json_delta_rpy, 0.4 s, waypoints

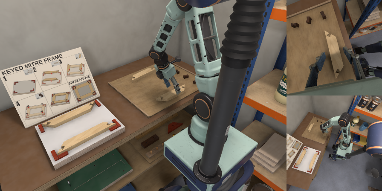R 401 -171 68, -1 -40 -92, -100 3 -1, 72. Base. Camera -281 518 732, 65 -46 -60, -60 -80 -4

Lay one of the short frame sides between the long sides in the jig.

{"arm": {"position": {"x": 0.6, "y": 0.1, "z": -22.2}, "rotation": {"roll": 0.0, "pitch": 0.5, "yaw": 0.0}, "grip": 0.47}}
